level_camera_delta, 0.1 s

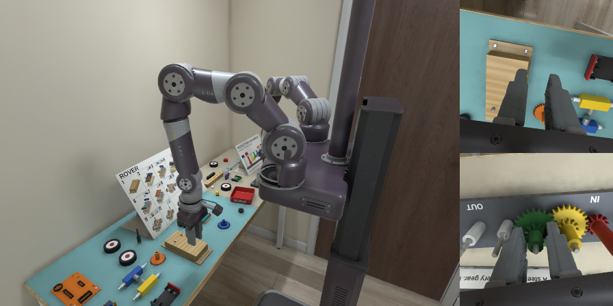R 208 622 1257, 0 100 0, -39 0 -92, 26. L -122 554 609, 0 100 0, -50 0 -87, 23. Base. Camera 684, 0 38 92, 100 1 0

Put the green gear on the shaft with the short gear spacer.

R500500500500500500499 L472502503500500500500 B500500500
